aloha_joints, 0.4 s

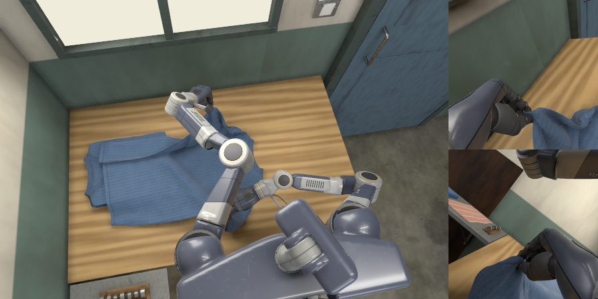R joints 47 52 -110 113 114 -34 -70, 235 100 127, -17 62 -77, -20 74 64, 0, tips 13 44 124, 22 54 127, 3 46 124, -12 47 122, -28 48 109. L joints -26 95 106 57 -56 -70 -70, 679 97 164, 0 -25 -97, -85 51 -13, 0, tips 14 -38 124, 21 -52 126, 5 -49 125, -12 -47 121, -28 -49 109. Torso joints 519. Base. Camera 0 174 1314, 38 -8 -92, -17 -98 2
[-0.459, 1.653, 1.857, 0.996, -0.972, -1.230, -1.221, 0.00, 0.014, -0.038, 0.124, 0.021, -0.052, 0.126, 0.005, -0.049, 0.125, -0.012, -0.047, 0.121, -0.028, -0.049, 0.109, 0.821, 0.910, -1.912, 1.977, 1.997, -0.599, -1.224, 0.00, 0.013, 0.044, 0.124, 0.022, 0.054, 0.127, 0.003, 0.046, 0.124, -0.012, 0.047, 0.122, -0.028, 0.048, 0.109, 0.519, 0.000, 0.000, 0.000]

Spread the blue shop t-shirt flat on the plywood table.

[-0.387, 1.651, 1.864, 0.935, -0.989, -1.236, -1.214, 0.00, 0.020, -0.075, 0.104, 0.019, -0.028, 0.114, 0.005, -0.038, 0.120, -0.012, -0.047, 0.121, -0.028, -0.049, 0.109, 0.823, 0.908, -1.914, 1.976, 1.997, -0.600, -1.227, 0.00, 0.020, 0.079, 0.104, 0.018, 0.029, 0.115, 0.005, 0.038, 0.119, -0.012, 0.047, 0.122, -0.027, 0.048, 0.109, 0.520, 0.000, 0.000, 0.000]
